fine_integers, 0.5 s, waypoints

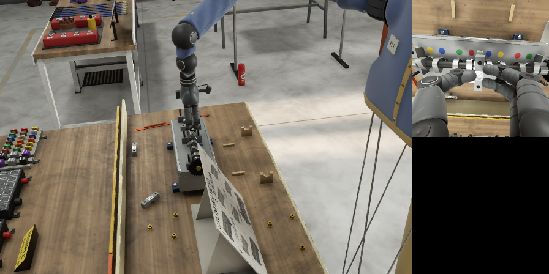R 714 -440 192, 0 -1 -100, 3 100 -1, 10, tips 0 -19 159, 15 14 161, -15 14 161. Base. Camera 873 1090 1081, -12 -84 -52, -98 17 -5
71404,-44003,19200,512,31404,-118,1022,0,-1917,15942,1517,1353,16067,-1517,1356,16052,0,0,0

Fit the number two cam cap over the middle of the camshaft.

71360,-43997,17857,512,31392,-105,0,0,-761,15277,1517,450,15613,-1517,453,15596,-2,-1,2
